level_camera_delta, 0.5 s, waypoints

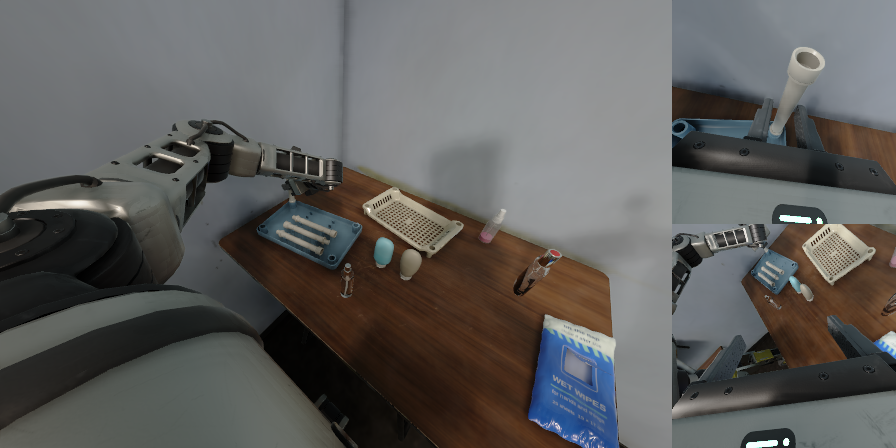R 318 154 111, -54 62 56, 84 34 43, 110. L -149 406 621, -66 52 55, 64 -1 77, 30. Base. Head 39 43. Camera 507, 0 69 73, 100 0 0

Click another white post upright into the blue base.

R500501500 L500500499500501499501 B500500500 E499497
